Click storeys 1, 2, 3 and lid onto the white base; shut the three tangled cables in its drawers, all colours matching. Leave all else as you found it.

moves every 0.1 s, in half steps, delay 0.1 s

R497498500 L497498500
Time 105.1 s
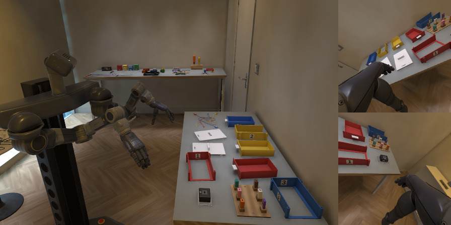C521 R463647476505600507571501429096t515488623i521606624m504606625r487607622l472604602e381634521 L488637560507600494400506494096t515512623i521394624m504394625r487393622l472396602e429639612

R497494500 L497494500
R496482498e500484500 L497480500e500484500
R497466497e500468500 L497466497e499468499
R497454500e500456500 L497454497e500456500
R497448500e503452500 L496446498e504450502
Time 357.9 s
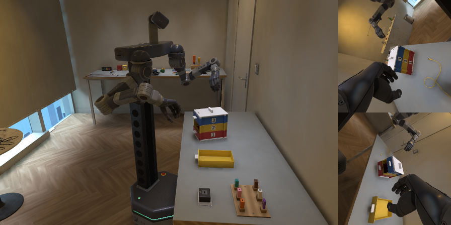C521 R505620533543590489549487586033t515523624i521571626m504571625r488571621l472574609e410602547 L587620665529590466556513582028t515475625i521432625m504432625r487431622l473429609e533615734

hold
Lt500501500i499499501
Lt500508501i499490502m500508495r500504498l500501500
Lt500521502i497477502m501521479r501518487l502512496
Lt500531500i495469499m502522463r502528468l506527482
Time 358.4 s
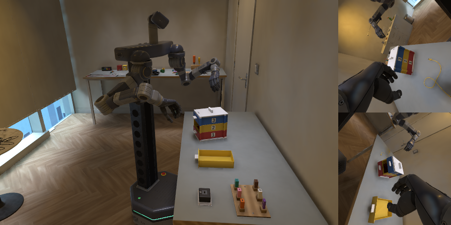C521 R505620533543590489549487586033t515523624i521571626m504571625r488571621l472574609e410602547 L587620665529590466556513582033t515479625i521426627m504437622r487434621l473430609e533615734

Lt500529497i495473496m502514461r502523456l506530464
Lm501505474r502511462l503520459
Lr500501477l500506471
Lt500503499m500501494r500499490l500499486
Lm500500495r500499496l501500497
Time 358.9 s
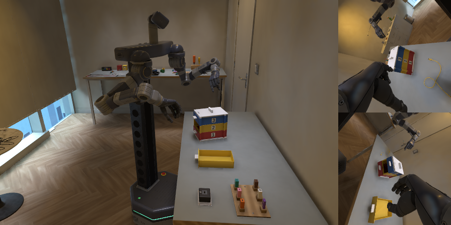C521 R505620533543590489549487586033t515523624i521571626m504571625r488571621l472574609e410602547 L587620665529590466556513582071t515511623i515394624m506457578r490460569l478462564e533615734

L498502504500504500500t500489501i499507502r500500498l501499497
L500510508503510500500t500484500i499512502m500500499
L502518514508518500500t500485498r500500499
L505526520511526500500t500489492i500512496
L508530523511530500500t501488485i501510492
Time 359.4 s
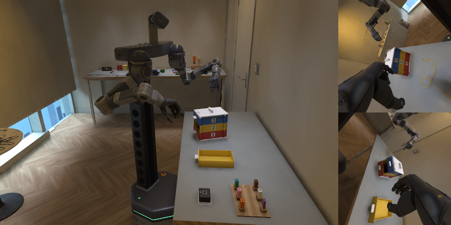C521 R504620533543590489549487586033t515523624i521571626m504571625r488571621l472574609e410602547 L587623667525591467564510576049t515495623i514406626m506457574r490460566l479461560e535613734

L508534526511532500500t501490486i501512485e529474508
L506534527514534501500t501489490i501511486e532456520
L508534526514534501500i501510490e536442524
L508534526514532501500t500495498i500500501e535438522
L506534524514532501500t501486496i501508498m500500498r500500498l500500498e538436517
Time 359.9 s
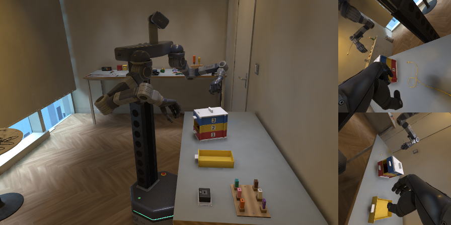C521 R505620533543590489549487586033t515523624i521571626m504571625r488571621l472574609e410603548 L590633674515595472585502553024t516480607i516425608m506457575r490460566l479461560e544603738

L506534524513534499500t501498500i501504499m500499500r500499500l500501500e539436510
L506534524511534500500i501504497r500500501l500500501e542438502
L506534524513534502500t500505501i500501499m500500501r500500501l500500501e543448493
L506532524514532501500e537472484
L506532524514532501500e535480481
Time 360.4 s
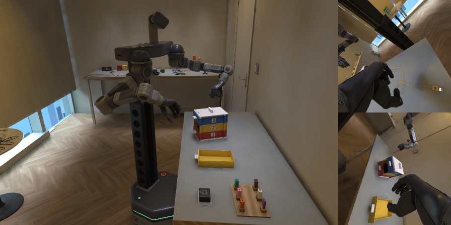C521 R505620533543590489549487586033t515523624i521571626m504571625r488571621l472574609e410603548 L591643681506598481597499523019t517477606i517429607m506456574r490460566l478461560e555587740

L506534524513534499500e535472481
L506534524513534499500e535474479
L506536524514534501500e532486476
L505536523514532501500
L504536519514532501500
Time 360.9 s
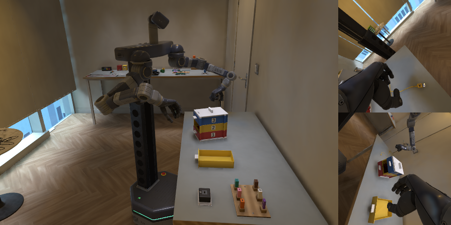C521 R505620533543590489549487586033t515523624i521571626m504571625r488571621l472574609e410603548 L594653689501600492600498490019t517477606i517430607m506456574r490460566l478461560e565581734

L502540517511530500500i500499500
L502550514507520499500
L501552510504510499500
L500544508
L498530504
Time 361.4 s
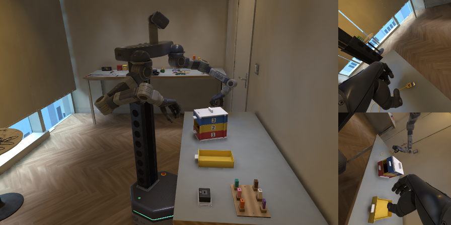C521 R505620533543590489549487586033t515523624i521571626m504571625r488571621l472574609e410603548 L595665692500600500596500471019t517477606i517429607m506456574r490460566l478461560e569585728

L499514501500500500500
hold
hold
hold
hold
L500498500500494500500e501496499
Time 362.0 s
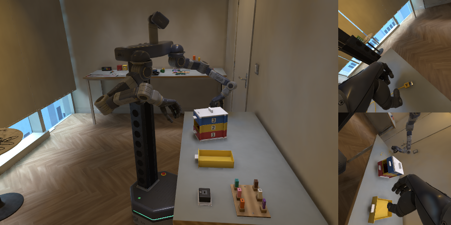C521 R505620533543590489549487586033t515523624i521571626m504571625r488571621l472574609e410603548 L595669693500600500596500471019t517477606i517429607m506456574r490460566l478461560e569588727

L501498501500488500500e499498501
L501500504500482500500
L501500504500478500500
L501498504500476500500
L501498504499478499500
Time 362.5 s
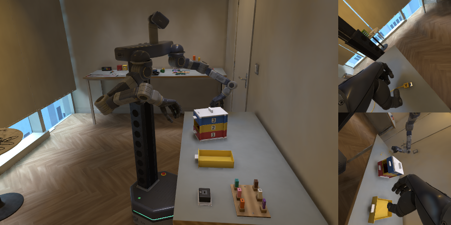C521 R505620533543590489549487586033t515523624i521571626m504571625r488571621l472574609e410603548 L595669693500600500599500486019t517477606i517429607m506456574r490460566l478461560e568588728

L501500504499484499500
L500500503500490500500
hold
hold
hold
L499516501500496500500e502504496
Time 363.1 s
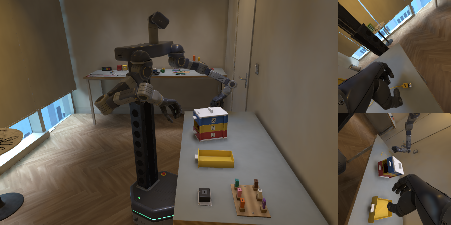C521 R505620533543590489549487586033t515523624i521571626m504571625r488571621l472574609e410602548 L596669694500600500600500497019t517477606i517429607m506456574r490460566l478461560e566589729

L498534504500494500500e505510490
L498540507
L498538507499496499500
L498534507
L498526507500500500500
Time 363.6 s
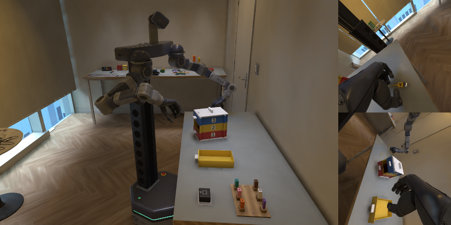C521 R505620533543590489549487586033t515523624i521571626m504571625r488571621l472574609e410602548 L596677695500600500600500500019t517477606i517429607m506456574r490460566l478461560e566593727

L497520503
L499516501
L500508500
hold
hold
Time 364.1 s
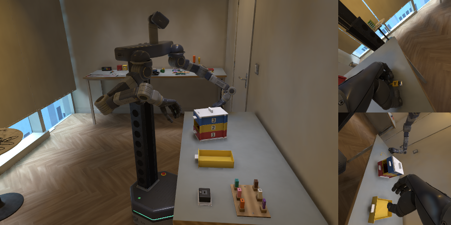C521 R505620533543590489549487586033t515523624i521571626m504571625r488571621l472574609e410602548 L596683696500600500600500501019t517477606i517429607m506456574r490460566l478461560e566596725

hold
Lt500495500i500505500
hold
hold
Li501505500
Lt501499500i501505500
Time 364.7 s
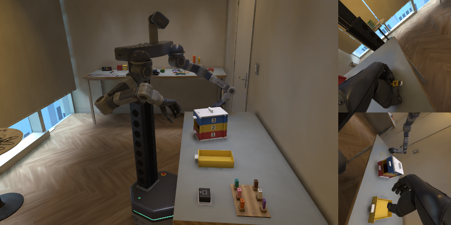C521 R505620533543590489549487586033t515523624i521571626m504571625r488571621l472574609e410602548 L596683696500600500600500501013t517473606i517433608m506457574r490460566l478461560e566596725

Lt501499500i501505500
Lt500497500i500505500
Lt500496500i500505500
Lt500496500i500505500
Lt500496500i500501500
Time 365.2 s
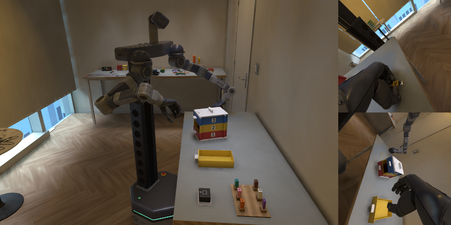C521 R505620533543590489549487586033t515523624i521571626m504571625r488571621l472574609e410602548 L596683696500600500600500501007t517470606i518440608m506457574r490460566l478461560e566596725

Lt500499499i500502498m500500499
Lt500496497i501505496m500500497r500500497l501500498
Lt501494496i502508495
Lt501494497m500500497r500500497l501499497
Lt500494498i501509497m500500497r500500497
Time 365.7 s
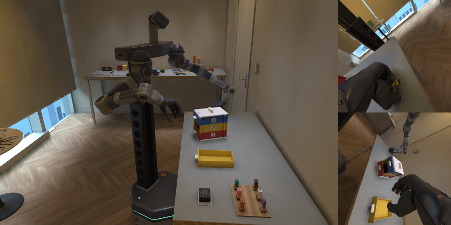C521 R505620533543590489549487586033t515523624i521571626m504571625r488571621l472574609e410602548 L596683696500600500600500501004t518468606i518441607m506457572r490460564l479461558e566596725

Lm500500497l501500497
Lm500500497r500500497l500500498
Lt500494497i502509495m500500497r500500497l500500498
hold
L499494501m500500497r500499497l500499498
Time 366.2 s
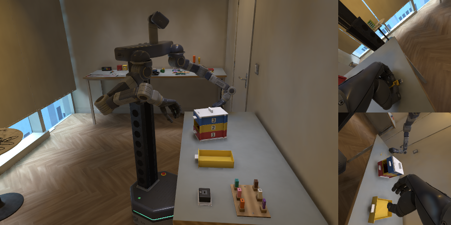C521 R504620533543590489549487586033t515523624i521571626m504571625r488571621l472574609e410602548 L596683696500600500600500501003t518467606i518441609m506456567r490460560l479460554e566596725

L499480501
L499468501500498500500
L497466500500496500500m500499498r500499499l500499498
L496464498499488501500
L497458497496478504500e495484515
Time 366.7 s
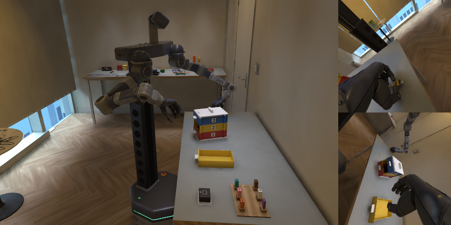C521 R505620533543590489549487586033t515523624i521571626m504571625r488571621l472574609e410602548 L596676696500600500600500503004t518467607i519441609m506456564r490459557l478459552e566593728

L497452497496472507500m500499499r499499499
L497446497496468507500
L497442497496466507500
L496442496494466508500
L495444494494464508500e478486523
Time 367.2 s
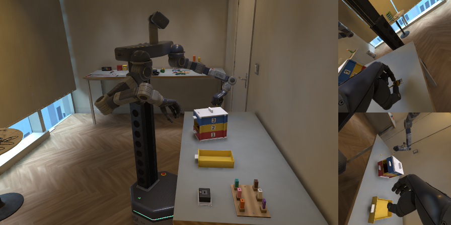C521 R505620533543590489549487586033t515523624i521571626m504571625r488571621l472574609e410603548 L595663694495600495596506529004t518467607i519441609m506455562r490458556l478458551e562590733

L496444496496464507500e478484523
L497442497496466507500e475488523
L494444497493466507500e472492523
L494444497493466507500e472490523
L496442496494464508500
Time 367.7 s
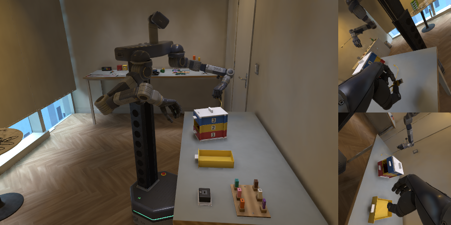C521 R505620533543590489549487586033t515523624i521571626m504571625r488571621l472574609e410602548 L594648693491599488580514558004t518467607i519441609m506455562r489458556l478458551e555586740

L495442494494464508500
L496444496496466507500
L494444497496466507500e465486521
L494442497493466507500e465484521
L494442497493464507500
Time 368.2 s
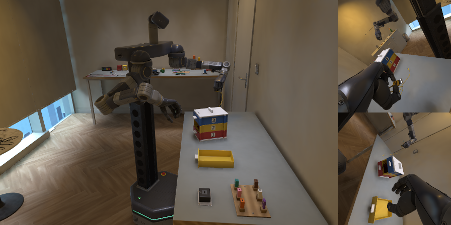C521 R505620533543590489549487586033t515523624i521571626m504571625r488571621l472574609e410602547 L594632691490597480555523581004t518467607i519441609m506455562r489458556l478458551e546583746

L494442497496464507500
L494432497494466505500e460482518
L495416494490466501500e457476518
L493406496490466498500
L492402497490466498500e459510508
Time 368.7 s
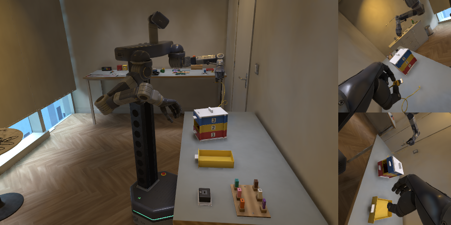C521 R505620533543590489549487586033t515523624i521571626m504571625r488571621l472574609e410602547 L593610689495595469521531593004t518467607i519441609m506455562r489458556l478458551e535579751

L493402496490464498500e473554495
L493404496492464500500e492566486
L493404496492466500500e498544489
L493404496490466498500e500518494
L493402496490464498500e504502499
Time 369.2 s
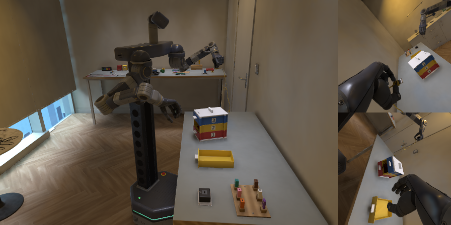C521 R505620533543590489549487586033t515523624i521571626m504571625r488571621l472574609e410602547 L592585688506593463493538592004t518467607i519441609m506455562r489458556l478458551e529588751

L493402496492464500500e513494499
L492404494492466500500e524492497
L495404494490466498500e536488494
L500410492490466498500e541482494
L510420485490466498500e541474494
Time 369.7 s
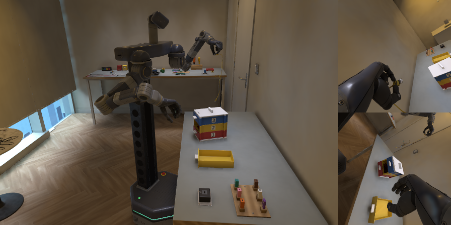C521 R504620533543590489549487586033t515523624i521571626m504571625r488571621l472574609e410602548 L591556686523589460461546580004t518467607i519441609m506455562r489458556l478458551e534586750

L526432475492472500500e560470485
L547440465494482500500e585468471
L567452457497490500500
L581472449
L587484447
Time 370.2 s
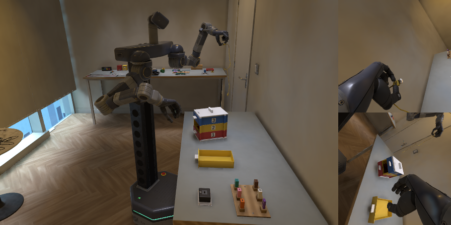C521 R504620533543590489549487586033t515523624i521571626m504571625r488571621l472574609e410603547 L602540678530587460447550569004t518467607i519441608m506455562r489458556l478458551e552577745

L587490447e555472462
L587492447e549470462
L587492447e550470457
L585492448e550474451
Re500498500 L581492449e544474451
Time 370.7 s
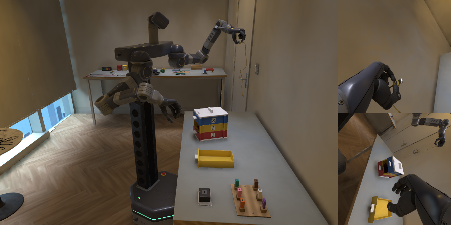C521 R505620533543590489549487586033t515523624i521571626m504571625r488571621l472574609e410603547 L627536663530587461447550569004t518467607i519441608m506455562r489458556l478458551e567567734

L568496459e536478456
L548496472e524486467
L526496487e512488483
L507498496e504498493
hold
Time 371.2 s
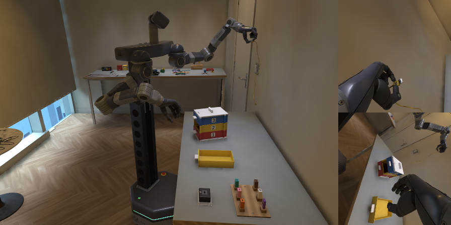C521 R505620533543590489549487586033t515523624i521571626m504571625r488571621l472574609e410602548 L644535653530587461447550569004t518467607i519441608m506455562r489458556l478458551e576561723

hold
L499498501
hold
B500497500
B501491501
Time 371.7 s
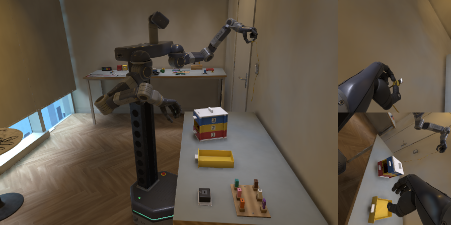C521 R505620533543590489549487586033t515523624i521571626m504571625r488571621l472574609e410602548 L644535653531587461447550568004t518467607i519441608m506455562r489458556l478458551e576562723

B502484502
B502478503
B502472503
B503467503
B504462504
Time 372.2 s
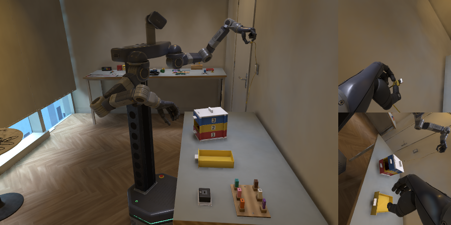C521 R501620525543590489548487587033t515523624i521571626m504571625r488571621l472574609e406602538 L640535646531587461446550568004t518467607i519441608m506455562r489458556l478458551e571562715

B505457505
B505452506
B505448506
B505444506
B506440506
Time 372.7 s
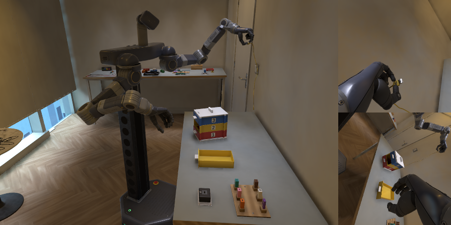C521 R492620500543590490546487588033t515523624i521571626m504571625r488571621l472574609e398602514 L628535624532587461445550567004t518467607i519441608m506455562r489458556l478458551e559562694

B507437507
B507435508
B507434508
B507433507
B507432507
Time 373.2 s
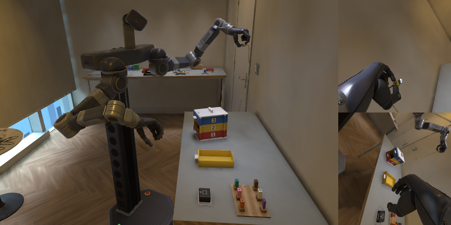C521 R481620471543590491544487589033t515523624i521571626m504571625r488571621l472574609e386602480 L614535598533587462443550565004t518467607i519441608m506455562r489458556l478458551e542562665

B506432508
B506433508
B507434507
B507436507
B506438507
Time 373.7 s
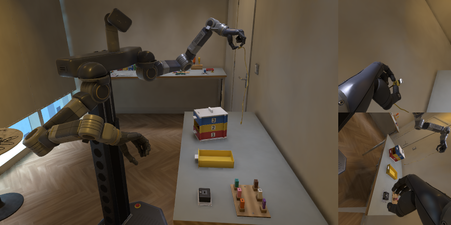C521 R469620434544590493541487590033t515523624i521571626m504571625r488571621l472574609e375602444 L597535565534587463441550564004t518467607i519441608m506455562r489458556l478458551e525562632

B506441507
B506444506
B505448506
B504452505
B504457505
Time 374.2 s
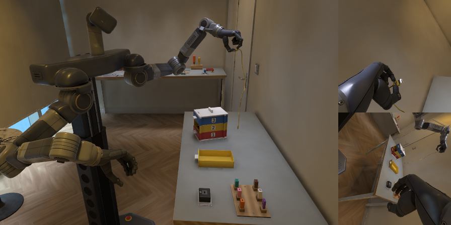C521 R461620407544590494539487591033t515523624i521571626m504571625r488571621l472574609e366602412 L587535542535587464440550562004t518467607i519441608m506455562r489458556l478458551e511562604

B504462504
B503468504
B503474503
B502479502
B501485501
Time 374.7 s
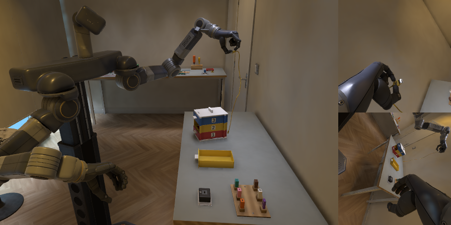C521 R456620389544590495538487592033t515523624i521571626m504571625r488571621l472574609e361602392 L579535525535587465439550561004t518467607i519441608m506455562r489458556l478458551e503562587

B501491501
hold
hold
hold
hold
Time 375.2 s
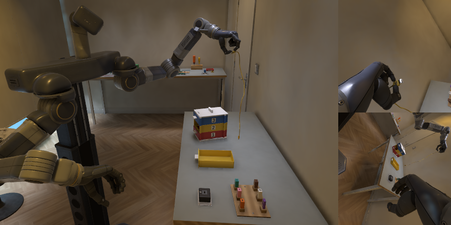C521 R455620385544590495537487592033t515523624i521571626m504571625r488571621l472574609e359602388 L578535522536587465439550561004t518467607i519441608m506455562r489458556l478458551e502562583

hold
Lt498494496r500499500
hold
hold
hold
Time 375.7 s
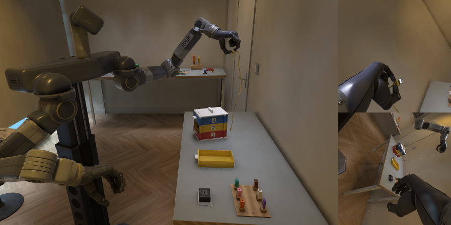C521 R455620385544590495537487592033t515523624i521571626m504571625r488571621l472574609e360602388 L578535522535587465439550561004t517467607i519441609m506455562r490457556l478458551e502562583

hold
hold
hold
hold
hold
